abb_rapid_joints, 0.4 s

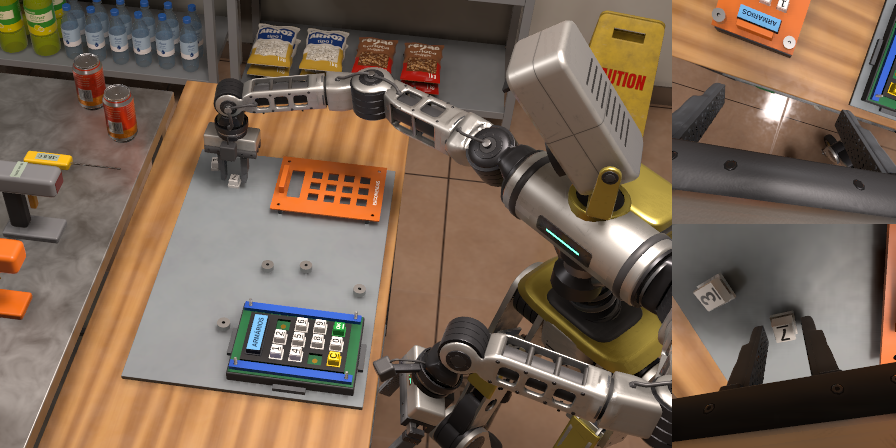R joints 55 84 -63 46 -87 82 98, 305 -712 38, 0 0 -100, -68 74 0, 34. L joints 108 30 -94 88 -83 72 -160, 540 64 234, 33 -27 -90, -64 -77 0, 110. Torso joints 413. Base. Camera 1146 654 1472, -45 -55 -70, -79 61 3
T_ROB_R: MoveAbsJ [54.8,83.8,-62.5,45.7,-87.2,82.1,98.3], vmax, fine, tool0;
T_ROB_R: g_MoveTo 34.0;
T_ROB_L: MoveAbsJ [108.0,30.3,-93.8,88.4,-83.0,71.6,-160.2], vmax, fine, tool0;
T_ROB_L: g_MoveTo 110.0;
Set_torso [413.1];
Set_base [0.0,0.0,0.0];

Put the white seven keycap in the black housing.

T_ROB_R: MoveAbsJ [54.1,83.4,-62.8,45.2,-86.7,81.1,98.1], vmax, fine, tool0;
T_ROB_R: g_MoveTo 0.0;
Set_base [-0.3,0.1,0.0];
